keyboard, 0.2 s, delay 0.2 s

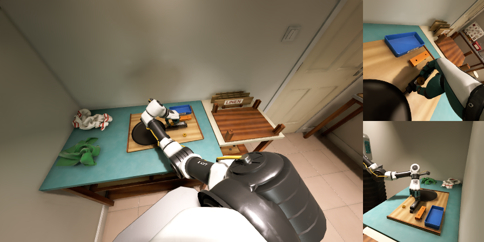R -58 617 548, -1 100 0, 82 1 57, 32, tips 16 23 124, 24 70 125, 6 70 125, -10 40 66, -21 39 60. Base. Head -38 47. Camera 1493, 1 74 67, 100 -1 0

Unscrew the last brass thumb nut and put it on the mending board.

> f1 e10 x6 index 0 -2 0 little 0 0 -1
